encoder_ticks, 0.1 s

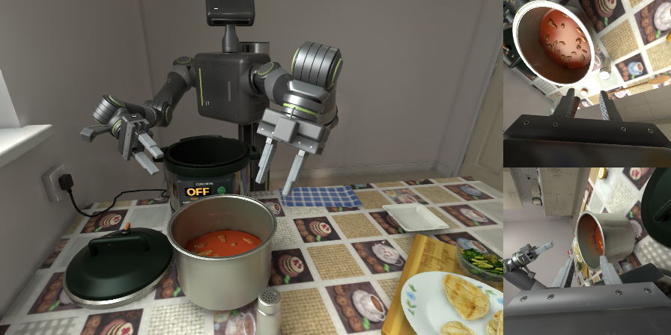R joints 72 -17 42 55 -71 -149, 641 259 1014, 4 89 -45, 3 -45 -89, 45. L joints 55 61 57 58 -106 -7, 614 579 1048, 36 -13 -93, -7 98 -16, 44. Torso joints 640. Camera 995 812 1281, -73 -54 -42, -60 80 0
2867,1852,2524,2675,1236,348,45,2678,2742,2698,2703,847,1970,44,640

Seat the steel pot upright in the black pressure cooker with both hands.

2873,1853,2526,2676,1234,354,45,2687,2742,2695,2700,841,1970,44,615
